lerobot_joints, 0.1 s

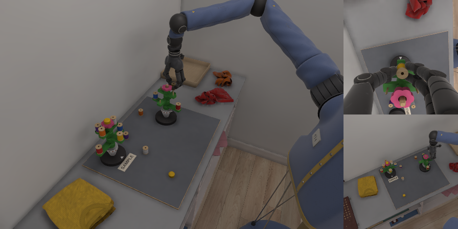R joints 128 54 -131 97 -79 20 -23, 755 -502 223, -2 1 -100, -86 51 2, 16, tips 0 -19 176, 15 19 178, -15 19 177. Torso joints 624. Base. Camera 595 651 987, 10 -75 -65, -98 -17 4
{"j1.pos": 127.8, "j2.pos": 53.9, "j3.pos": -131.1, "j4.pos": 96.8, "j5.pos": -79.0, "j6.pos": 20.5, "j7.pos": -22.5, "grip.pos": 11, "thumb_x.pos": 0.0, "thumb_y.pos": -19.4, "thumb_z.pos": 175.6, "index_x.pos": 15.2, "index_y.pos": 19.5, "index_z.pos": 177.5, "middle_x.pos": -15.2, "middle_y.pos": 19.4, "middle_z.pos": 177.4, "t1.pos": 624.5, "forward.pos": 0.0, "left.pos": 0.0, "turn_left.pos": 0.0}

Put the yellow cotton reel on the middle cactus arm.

{"j1.pos": 127.6, "j2.pos": 53.9, "j3.pos": -131.0, "j4.pos": 96.4, "j5.pos": -78.9, "j6.pos": 20.9, "j7.pos": -22.9, "grip.pos": 1, "thumb_x.pos": 0.0, "thumb_y.pos": -10.4, "thumb_z.pos": 172.5, "index_x.pos": 15.2, "index_y.pos": 10.7, "index_z.pos": 174.6, "middle_x.pos": -15.2, "middle_y.pos": 11.3, "middle_z.pos": 174.6, "t1.pos": 624.5, "forward.pos": 0.0, "left.pos": 0.0, "turn_left.pos": 0.0}
